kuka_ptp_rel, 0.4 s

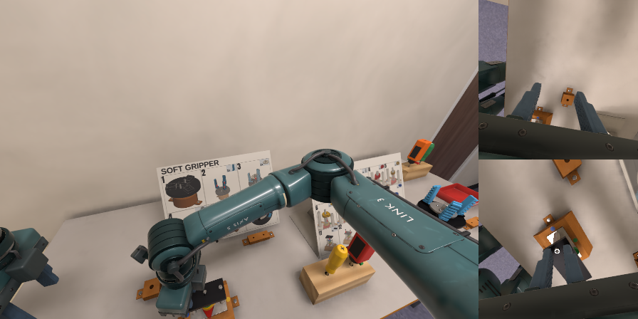R joints 86 1 -102 106 -100 79 28, 301 76 131, 3 1 -100, 98 -19 3, 18. L joints 99 86 -96 138 -88 93 -30, 293 320 229, 0 2 -100, 99 16 0, 53. Torso joints 497. Base. Head -8 32. Camera 118 -12 597, 84 -12 -53, -14 -99 0

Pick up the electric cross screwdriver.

R: PTP_REL {A1 5.37, A2 10.98, A3 5.32, A4 7.41, A5 6.04, A6 4.15, A7 4.80}
R: GRIP(57.8)
